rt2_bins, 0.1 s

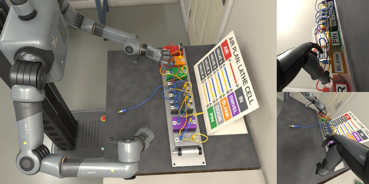R 438 -345 121, 0 1 -100, 57 82 1, 39, tips 17 8 115, 27 84 117, 6 44 75, -13 40 66. L 607 154 78, 88 26 -40, -42 83 -37, 43, tips 17 -8 116, 28 -92 117, 6 -43 74, -13 -40 66. Base. Camera 453 -737 1137, -2 54 -84, 100 -3 -5

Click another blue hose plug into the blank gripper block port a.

0 128 128 128 128 128 128 149 128 128 128 128 128 128 128 128 128 128 128 128 124 127 136 128 138 124 138 128 127 128 128 130 128 128 128 128 128 128 128 128 128 128
